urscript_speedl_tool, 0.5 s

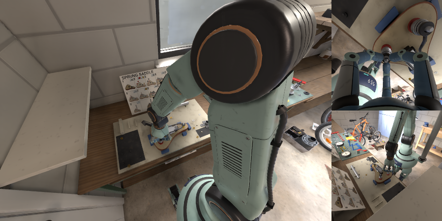R -31 606 284, -1 100 0, 77 1 64, 16, tips 0 -17 132, 14 7 132, -14 7 132. Base. Head -22 51. Camera 709, 0 77 63, 100 0 0

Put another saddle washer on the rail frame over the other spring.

speedl(in_tool([0.025, 0.027, -0.032, 0.00, 0.00, -0.12]), a=5)
rq_move(216)
set_thumb([0.000, -0.003, 0.000])
set_index([0.006, 0.004, 0.000])
set_middle([-0.005, 0.002, -0.001])
set_base([0.000, 0.000, 0.000])
set_head([0.00, 0.00])
